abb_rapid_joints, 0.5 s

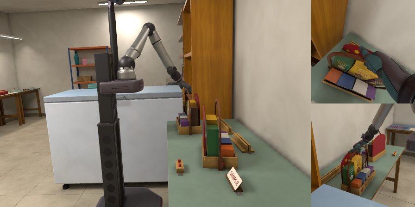R joints -54 44 -24 116 -7 -9 50, 465 255 261, -6 14 -99, 100 4 -6, 0, tips 65 96 80, 22 51 75, 5 49 74, -12 46 69, -29 50 73. Torso joints 894. Base. Camera 386 -1546 523, -9 98 -17, 100 8 -5
MoveAbsJ [-54.2,43.9,-23.8,116.1,-7.3,-9.3,49.6], vmax, fine, tool0;
g_MoveTo 0.0;
Set_thumb [64.7,95.7,79.8];
Set_index [22.3,51.3,75.4];
Set_middle [5.1,49.4,74.4];
Set_ring [-12.1,46.3,68.9];
Set_little [-29.4,50.4,72.6];
Set_torso [893.6];
Set_base [0.0,0.0,0.0];

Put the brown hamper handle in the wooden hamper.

MoveAbsJ [-54.2,44.9,-23.7,115.9,-6.9,-9.9,49.7], vmax, fine, tool0;
Set_thumb [64.1,95.7,79.6];
Set_index [22.3,53.9,82.3];
Set_middle [5.1,53.9,85.4];
Set_ring [-12.1,49.3,79.4];
Set_little [-29.4,53.4,78.1];
Set_base [0.0,0.1,0.0];
